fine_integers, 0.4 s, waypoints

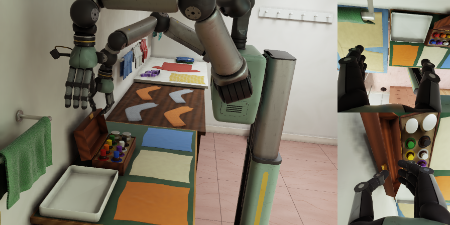R 602 -16 224, 14 1 -99, -99 5 -14, 20, tips 0 -20 144, 23 18 146, 0 17 146, -23 18 146. L 522 425 423, 0 0 -100, 0 -100 0, 126, tips 0 76 145, 23 -74 147, 0 -74 147, -23 -74 147. Base. Camera 208 1389 733, 6 -94 -33, -99 -9 8
60214,-1617,22398,-20839,21969,-1441,1988,0,-2044,14395,2303,1779,14605,0,1714,14617,-2303,1759,14616,52159,42524,42301,31397,-2,-35,12610,0,7573,14486,2303,-7408,14653,0,-7408,14653,-2303,-7408,14653,0,0,0

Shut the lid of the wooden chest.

62087,-723,22383,-21173,21354,-1727,2199,0,-2137,14443,2303,1941,14597,0,1890,14645,-2303,1849,14647,52161,42475,42317,31406,2,-22,12610,0,7573,14486,2303,-7408,14653,0,-7408,14653,-2303,-7408,14653,-2,-2,2
